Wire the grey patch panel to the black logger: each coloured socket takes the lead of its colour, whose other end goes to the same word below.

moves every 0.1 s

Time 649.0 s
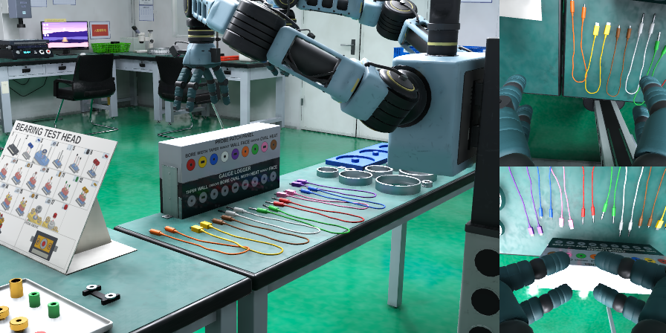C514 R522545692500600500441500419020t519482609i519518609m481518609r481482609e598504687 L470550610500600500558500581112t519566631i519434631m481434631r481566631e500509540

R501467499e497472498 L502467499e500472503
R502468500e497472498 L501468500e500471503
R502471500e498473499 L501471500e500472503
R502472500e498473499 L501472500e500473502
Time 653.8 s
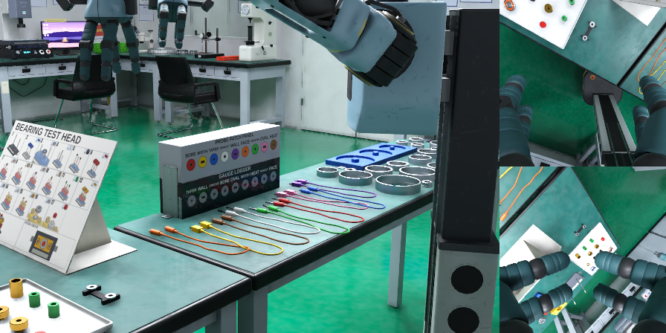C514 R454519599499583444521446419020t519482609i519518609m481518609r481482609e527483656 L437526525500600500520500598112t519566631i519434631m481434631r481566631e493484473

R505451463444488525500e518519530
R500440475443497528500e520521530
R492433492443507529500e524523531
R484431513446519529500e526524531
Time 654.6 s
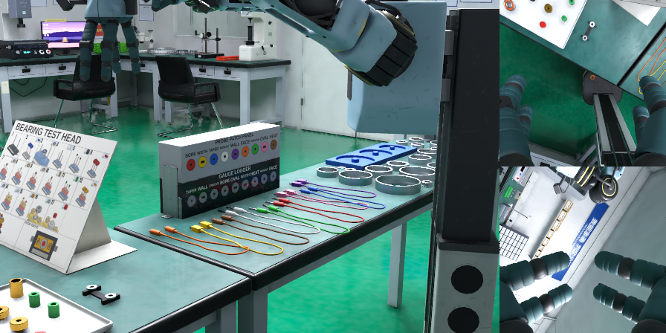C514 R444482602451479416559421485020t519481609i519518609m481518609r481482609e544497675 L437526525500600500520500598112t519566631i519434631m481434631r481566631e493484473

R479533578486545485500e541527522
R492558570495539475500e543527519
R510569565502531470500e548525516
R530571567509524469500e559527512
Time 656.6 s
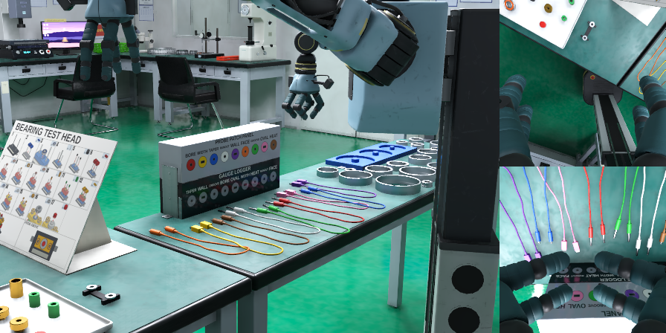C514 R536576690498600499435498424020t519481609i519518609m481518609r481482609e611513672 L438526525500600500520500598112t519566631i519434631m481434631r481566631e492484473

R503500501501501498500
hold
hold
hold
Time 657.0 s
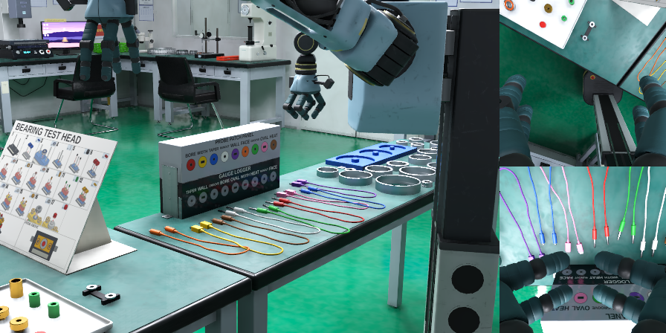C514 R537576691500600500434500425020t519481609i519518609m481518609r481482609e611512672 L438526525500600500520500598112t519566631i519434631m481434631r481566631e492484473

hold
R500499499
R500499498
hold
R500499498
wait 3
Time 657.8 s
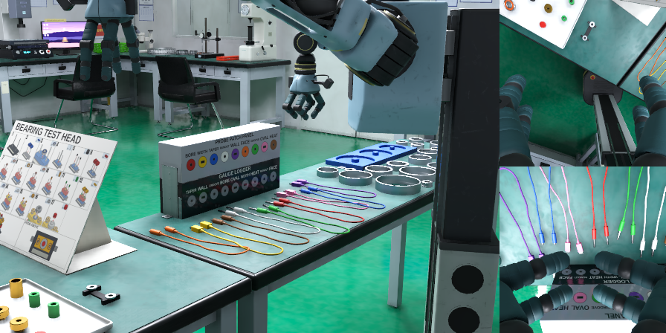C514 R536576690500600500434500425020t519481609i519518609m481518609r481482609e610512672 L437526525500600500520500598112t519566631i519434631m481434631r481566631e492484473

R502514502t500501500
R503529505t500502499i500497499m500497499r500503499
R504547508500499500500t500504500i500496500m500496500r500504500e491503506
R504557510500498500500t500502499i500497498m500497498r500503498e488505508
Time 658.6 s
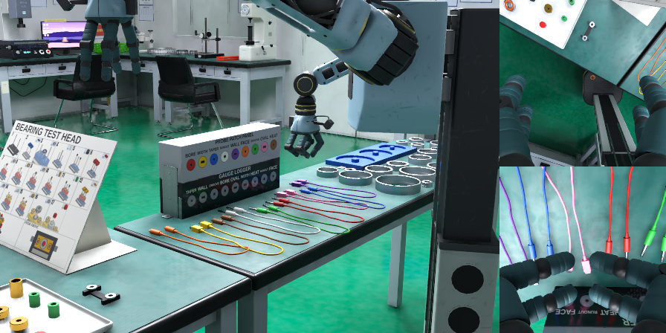C514 R538608696500600499437500422012t519485609i519514608m481514608r481486608e603514677 L437526525500600500520500598112t519566631i519434631m481434631r481566631e492484473

R504550509t500500501
R503540507
R502525504501499500500
hold
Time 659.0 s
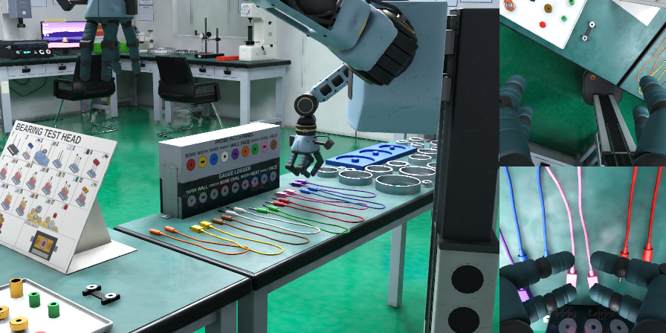C514 R539621699500600500439500421012t519486609i519514609m481514609r481486609e595516680 L437526526500600500520500598112t519566631i519434631m481434631r481566631e492484473

R501503500
hold
hold
R501499499
R501506500t500501499i500498499m500498499r500502499
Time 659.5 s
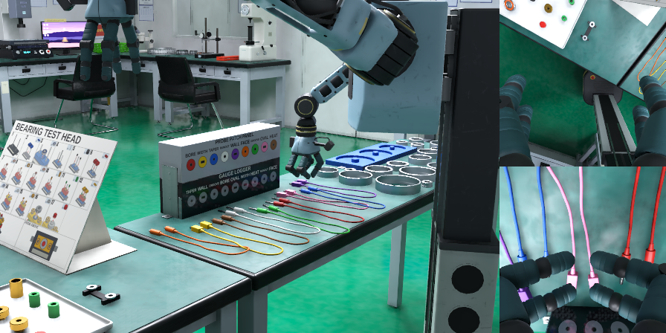C514 R539621699500600500439500421012t519486609i519514609m481514609r481486609e594516680 L438526525500600500520500598112t519566631i519434631m481434631r481566631e492484473

R500517502t500503498i500495497m500495497r500505497
R500529504t500502499i500498499m500498499r500502499
R499536504500498501500t500503498i500495497m500495497r500505497
R500536504t500500501i500499500m500499500r500501500
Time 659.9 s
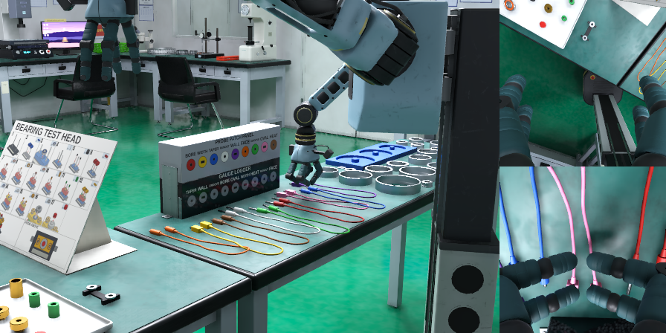C514 R539629700500600500439500421006t519488608i519511607m481511607r481489607e588518682 L438526525500600500520500598112t519566631i519434631m481434631r481566631e492484473

R500532502i500501502m500501502r500499502
R506523496
R513512487
R524504477500501500500
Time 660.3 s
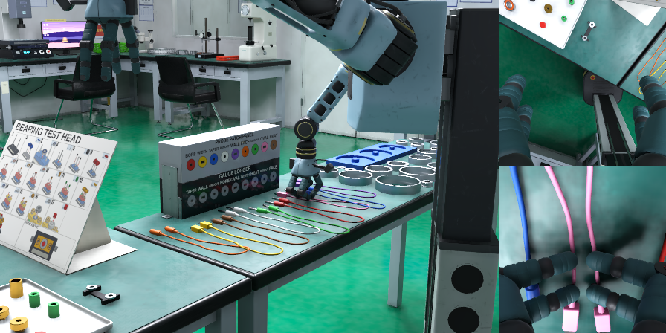C514 R539638700500600500440500420006t519488608i519511609m481511609r481489608e582521683 L437526526500600500520500598112t519566631i519434631m481434631r481566631e492484473

R535502468500503500500m500501500
R543502462500505500500i500501501r500498501
R547502459500507500500t500499502i500502501
R548502457500508500500
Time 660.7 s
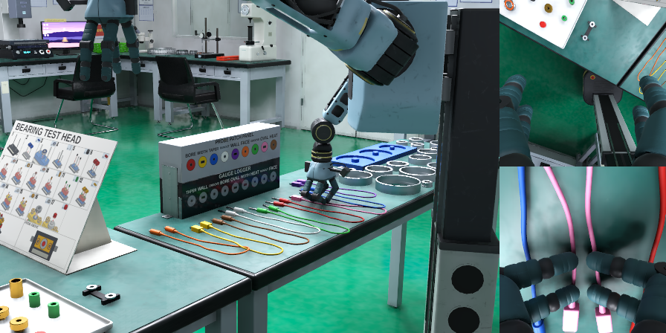C514 R551638689500600501437500423006t519489608i519511608m481512609r481489608e591517681 L438526525500600500520500598112t519566631i519434631m481434631r481566631e492484473

R548502456499509500500
R547502456499508500500t500498503r500498502e514487495 Le499500502
R547502457499508500500i500502502e507487497
R543502461500506500500r500497502e504491498
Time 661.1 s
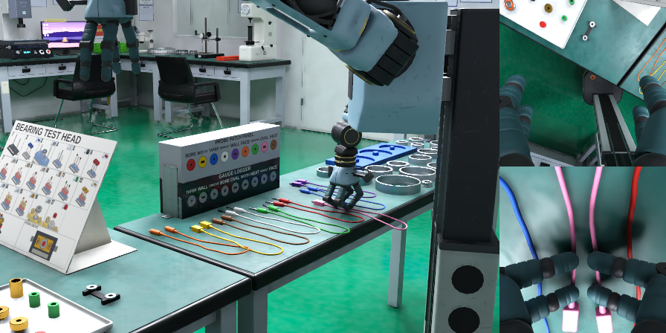C514 R566638675500600501430500429006t519489608i519512608m481512609r481489608e597513679 L437526525500600500520500598112t519566631i519434631m481434631r481566631e492484473

R537502467500505500500t500497503i500502502e502493499
R527502476e502498499
R517502486i500502502r500498502e500499500
R508502493t500497503
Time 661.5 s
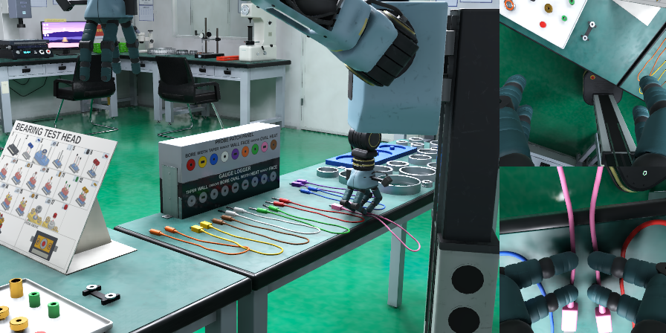C514 R576638667500600501427500432007t519489608i519512609m481512609r481488609e598511679 L437526525500600500520500598112t519566631i519434631m481434631r481566631e492484473

Rt500497503
Rr500498502
Rt500496503
Rt500496504i500502502r500499503
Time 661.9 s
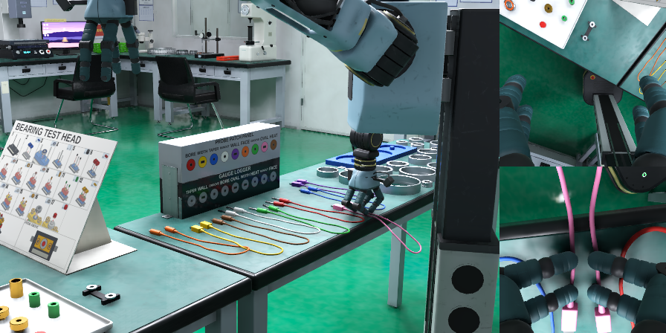C514 R576638666500600500427500432008t519488609i519512609m481512609r481487609e598510679 L437526525500600500520500598112t519566631i519434631m481434631r481566631e492484473

hold
hold
hold
hold
R498490505t500494503i500504501m500502500r500496502
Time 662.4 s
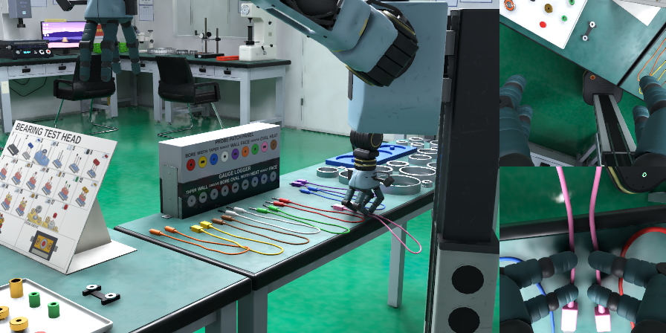C514 R576638666500600500427501432008t519488609i519513609m481512609r481488609e598510679 L437526525500600500520500598112t519566631i519434631m481434631r481566631e492484473

R494479513t500487502i500510501m500508500r500489501
R486477530500499501500t500487501i500509500r500489500
R479482545500498501500t500496498i500504499r500495499
R472490556500497501500t500502498
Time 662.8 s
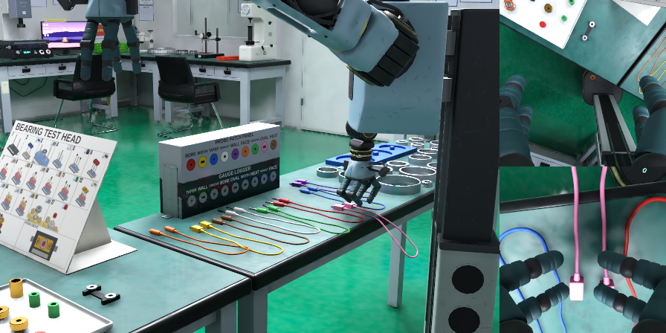C514 R573632674500600500427500431029t519476611i519521610m481519609r481478610e598505678 L438526525500600500520500598112t519566631i519434631m481434631r481566631e492484473

R469495561500497500500t500504498r500502499e486504506
R468498563500497500500t500503499
R469499561500497501500
R472504556
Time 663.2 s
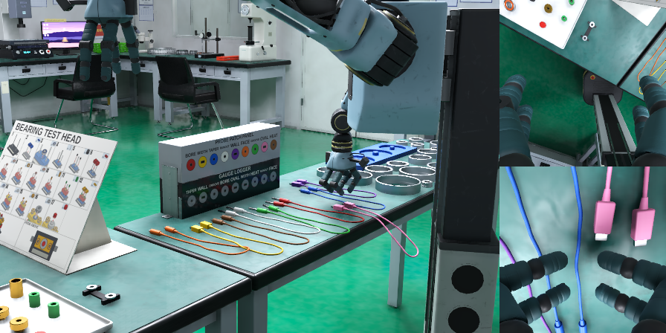C514 R563631694500600500430500429024t519480609i519520609m481520609r481480610e593507680 L437526526500600500520500598112t519566631i519434631m481434631r481566631e492484473

R476510549
R483517534
R492521518
R507517500
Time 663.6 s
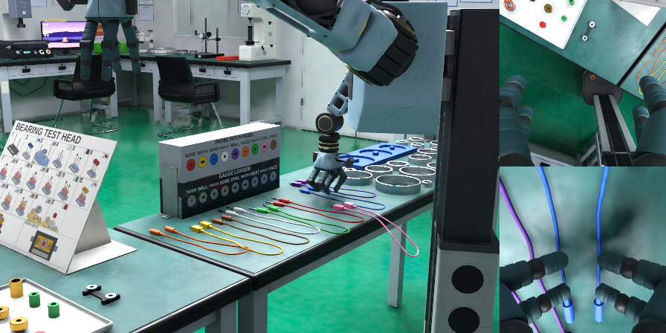C514 R556636708499600499430499428024t519480609i519520609m481520609r481480610e588515682 L437526526500600500520500598112t519566631i519434631m481434631r481566631e492484473

R521510486501499500500
R536503475
R547502467501498500500
R552502462500498500500
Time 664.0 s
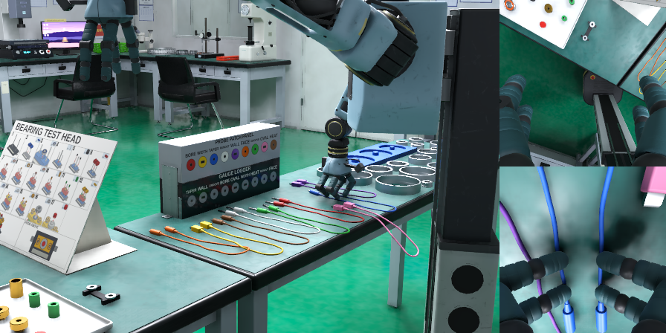C514 R564638702499600501431500428023t519480609i519519608m481520608r481481609e590513682 L437526525500600500520500598112t519566631i519434631m481434631r481566631e493484473

R555502460500497499500
R555502460499497499500
R554501461m500501501
R547501464499498500500i500502503m500501502r500499501
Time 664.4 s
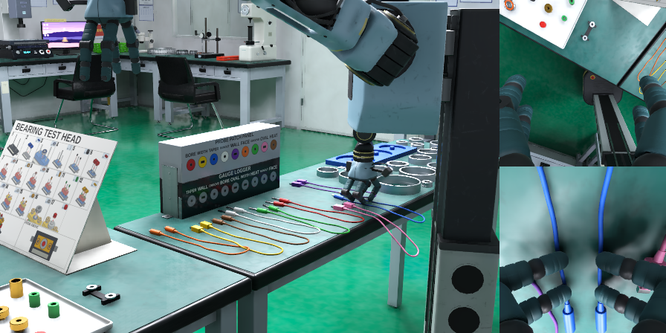C514 R582638690500600501433501425022t519480609i519519608m481519608r481481609e593508680 L437526525500600500520500598112t519566631i519434631m481434631r481566631e492484473

R539502469
R525502478r500498501
hold
hold
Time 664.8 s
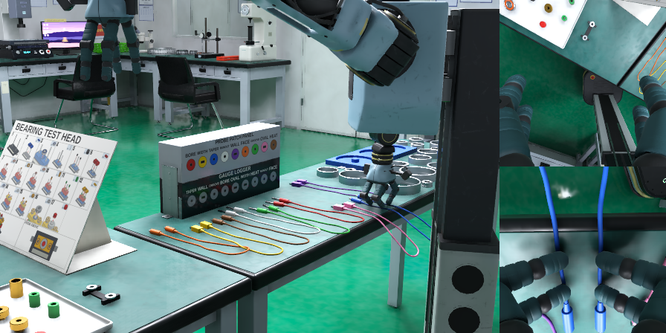C514 R591638683499600501434500425022t519480609i519519608m481519609r481480609e599507678 L438526525500600500520500598112t519566631i519434631m481434631r481566631e492484473

Ri500503503
Rm500502502
hold
R501501498t500503500i500499502m500498501r500503500
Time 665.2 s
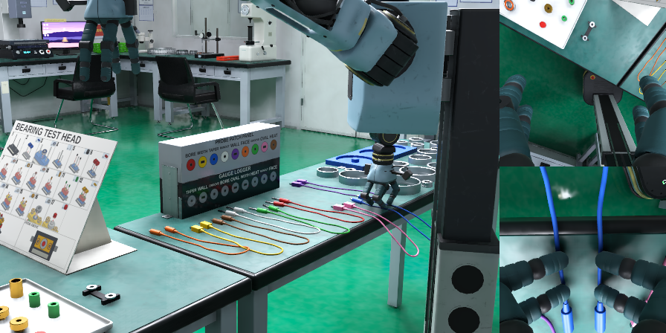C514 R591638683500600500434500425022t519480609i519519608m481519609r481480609e599507678 L437526525500600500520500598112t519566631i519434631m481434631r481566631e492484473

R496492498t500502499i500498500m500498499r500503499
R489480498t500504498i500494497m500493497r500507497
R471477497500499500500t500507496i500490494m500490494r500510494
R454481495500498500500m500491495r500509495
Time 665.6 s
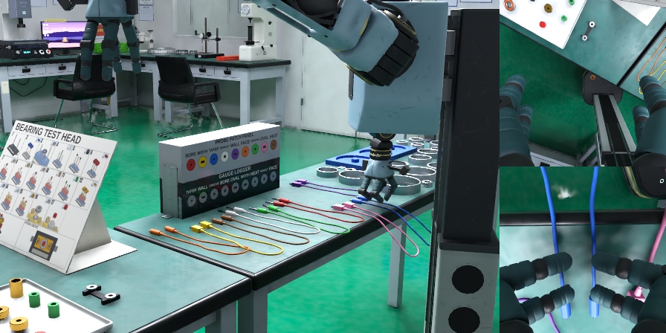C514 R588633682500600500434500425012t519485607i519513606m481513606r481486607e599502677 L438526526500600500520500598112t519566631i519434631m481434631r481566631e492484473

R446489493500497500500t500499502i500501502m500501502r500499502
R461495495t500497503i500506504m500506504
R480498497m500506505
Rr500497502
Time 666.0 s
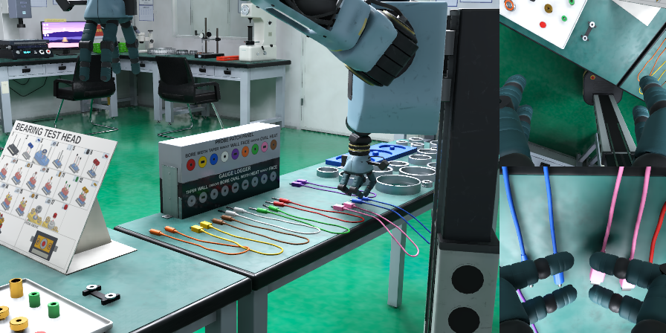C514 R574631681500600500436500423013t519485609i519514608m481514608r481486608e596502678 L437526525500600500520500598112t519566631i519434631m481434631r481566631e492484473

Ri500501501
hold
hold
hold
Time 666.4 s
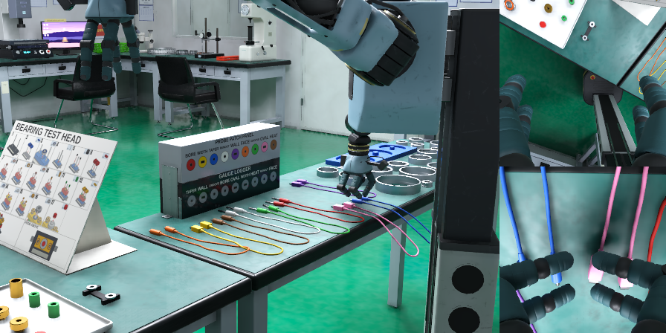C514 R574631681500600500436500423015t519485609i519516609m481515609r481485609e596502678 L438526525500600500520500598112t519566631i519434631m481434631r481566631e492484473

hold
hold
R486499498
R469499496
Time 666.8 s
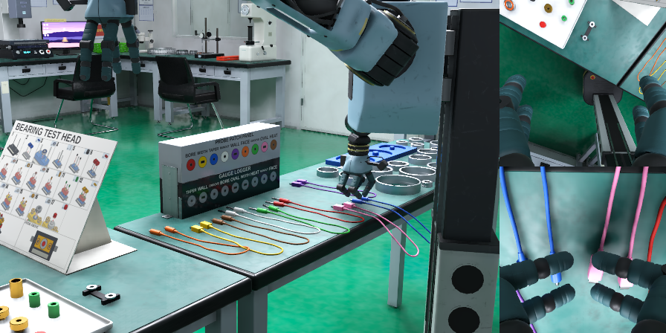C514 R573631681500600500436500423015t519485609i519515609m481515609r481485609e596503678 L438526525500600500520500598112t519566631i519434631m481434631r481566631e492484473

R450499494500498500500
R440499494500497500500
R434499493500496500500
R433500493500496500500
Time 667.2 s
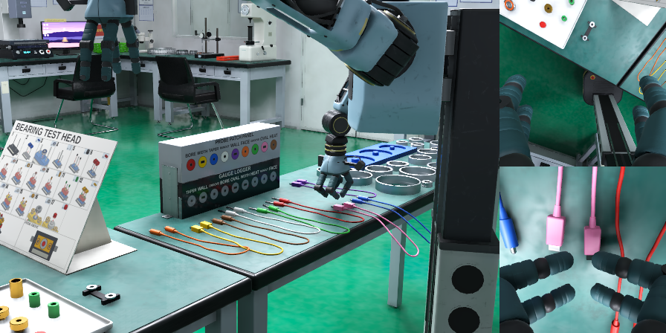C514 R555631680500600500438500421015t519485609i519515609m481515609r481485609e592508681 L437526525500600500520500598112t519566631i519434631m481434631r481566631e492484473

R437504493
R445510494500498501500
R461518495
R479522496
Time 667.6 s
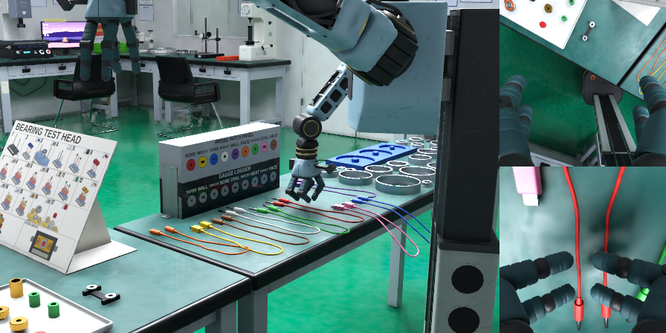C514 R536634678500600499441500420015t519485609i519515609m481515609r481485609e584519683 L437526525500600500520500598112t519566631i519434631m481434631r481566631e492484473

R500517491
R516509483
R530502473
R539501465501502500500
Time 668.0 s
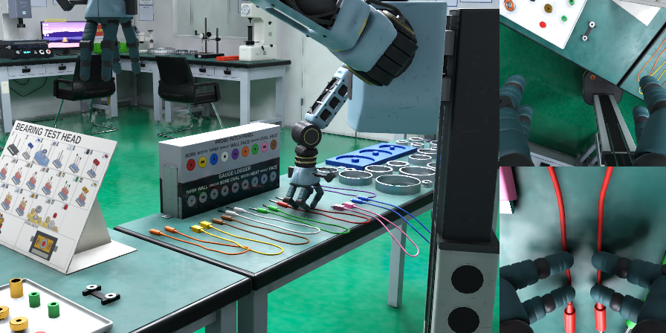C514 R538638674500600500441500420014t519485609i519515608m481515609r481485608e582521683 L437526525500600500520500598112t519566631i519434631m481434631r481566631e493484473

R544501461500503500500m500501500r500499501
R547501459500504500500i500501501
R547501459499504500500t500499501
R545501460
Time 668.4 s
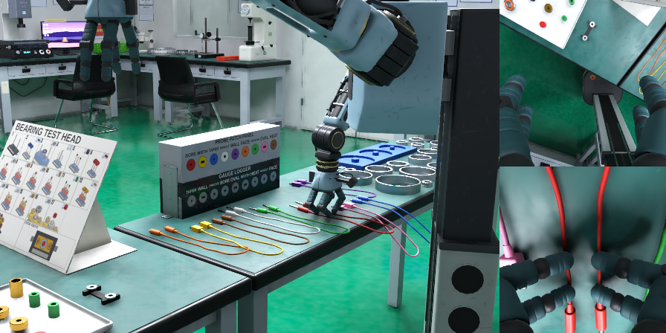C514 R552638661499600501438500422014t519485608i519515608m481515609r481485608e586518683 L437526525500600500520500598112t519566631i519434631m481434631r481566631e492484473

R540501464499503500500r500499502
R533501470i500501502
R522501480
Rt500499501i500502502
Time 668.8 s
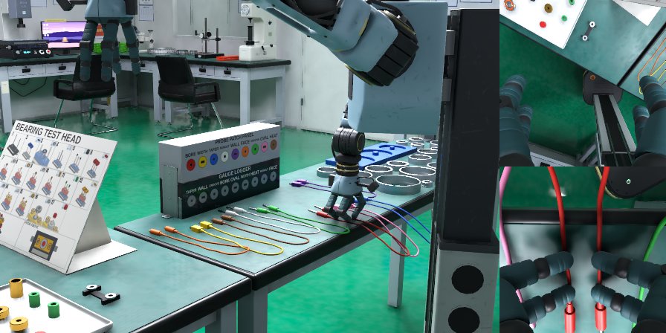C514 R562638651499600500436500423014t519485609i519515609m481516609r481485609e587517682 L437526525500600500520500598112t519566631i519434631m481434631r481566631e492484473

hold
Rt500499501m500501501r500498502
hold
hold
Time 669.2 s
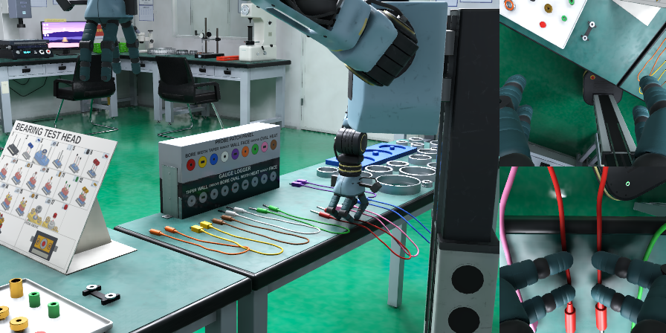C514 R563638650500600500436500423015t519484609i519515609m481516609r481485609e587517682 L437526525500600500520500598112t519566631i519434631m481434631r481566631e492484473

hold
hold
R495489500
R484478501
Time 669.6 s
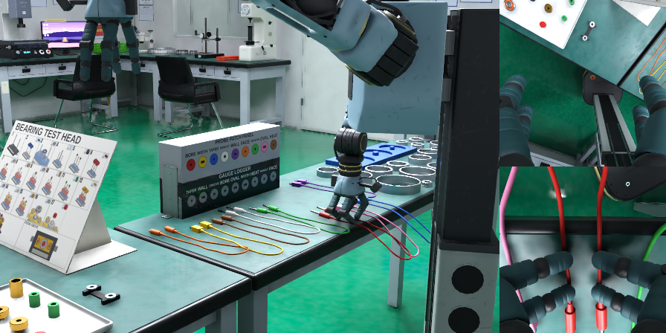C514 R563637650500600500436500423016t519484610i519516610m481516609r481484610e587517682 L437526525500600500520500598112t519566631i519434631m481434631r481566631e492484473

R464476502r500499501
R447482503500499500500t500497499i500503499m500503499r500497499
R434491503
R429496504500498500500
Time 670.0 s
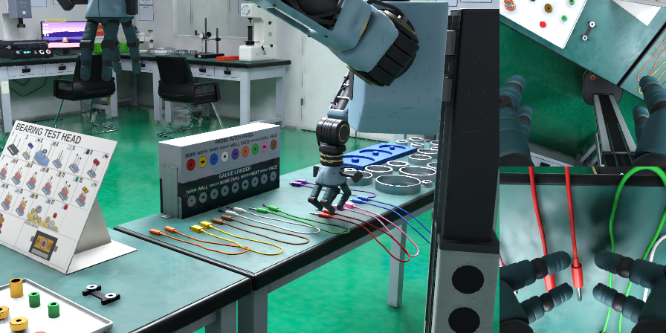C514 R548631651500600500436500423021t519482609i519518610m481518609r481482610e586517683 L438526525500600500520500598112t519566631i519434631m481434631r481566631e492484473

R428498504t500499500m500501500
R428499504e466531500
R428499504500499500500
R428499504
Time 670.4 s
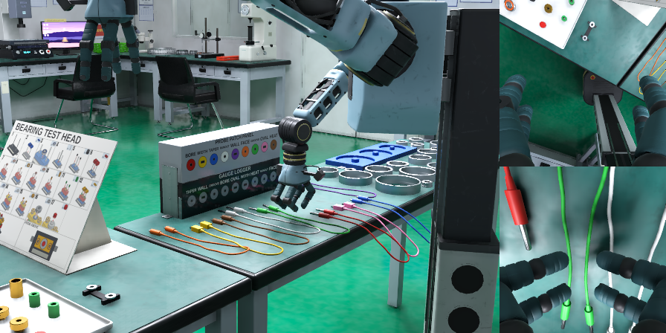C514 R524631653500600500437500422023t519481609i519519609m481519609r481481609e575527683 L437526525500600500520500598112t519566631i519434631m481434631r481566631e492484473

R432503504501499501500
R440509503501499501500
R458517502
R478522500
